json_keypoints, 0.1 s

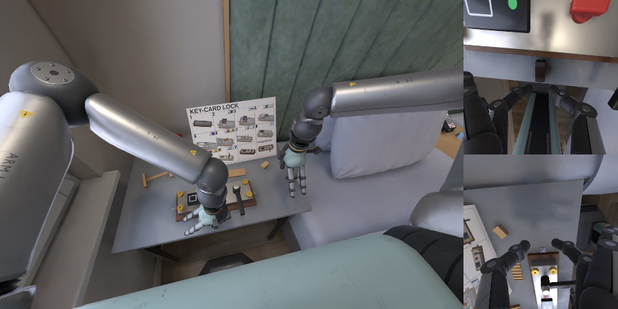R 421 -295 138, 0 -1 -100, -100 0 0, 36, tips 0 -27 145, 23 99 132, 0 26 146, -23 103 129. L 312 12 60, -1 7 -100, 0 -100 -7, 24, tips 0 22 145, 23 -102 129, 0 -20 147, -23 -98 134. Base. Camera 129 -17 657, 63 -13 -77, -20 -98 0
{"right": {"points": [421.4, -293.9, 258.3, 448.8, -294.9, 138.2, 393.3, -295.1, 138.3], "thumb": [0.0, -27.3, 144.7], "index": [23.0, 99.0, 132.3], "middle": [0.0, 25.9, 146.4], "ring": [-23.0, 102.5, 129.0]}, "left": {"points": [313.0, 3.7, 180.0, 312.5, -10.6, 58.8, 312.4, 33.8, 61.7], "thumb": [0.0, 21.7, 144.7], "index": [23.0, -102.5, 129.3], "middle": [0.0, -20.5, 146.5], "ring": [-23.0, -97.6, 133.5]}, "base": [0.0, 0.0, 0.000]}

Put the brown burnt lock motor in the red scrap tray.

{"right": {"points": [421.5, -293.9, 258.2, 449.3, -295.0, 138.1, 393.0, -295.1, 138.3], "thumb": [0.0, -27.8, 144.2], "index": [23.0, 102.7, 128.7], "middle": [0.0, 26.2, 146.3], "ring": [-23.0, 103.1, 129.5]}, "left": {"points": [312.2, 8.8, 160.5, 312.7, -5.7, 39.3, 312.2, 38.9, 42.2], "thumb": [0.0, 22.1, 144.8], "index": [23.0, -102.8, 129.5], "middle": [0.0, -20.3, 147.0], "ring": [-23.0, -102.2, 128.9]}, "base": [0.0, -0.1, 0.000]}
